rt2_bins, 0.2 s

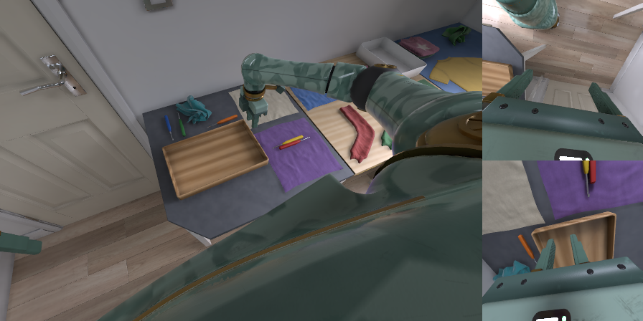R 495 -323 115, 1 -1 -100, -99 12 -1, 30. L 326 300 300, 0 0 -100, 17 99 0, 110. Base. Head -31 59. Camera 100 -35 652, 43 -27 -86, -52 -85 0

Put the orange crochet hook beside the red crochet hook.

0 129 128 128 128 128 128 185 128 128 124 128 128 128 0 128 128 128 128 128
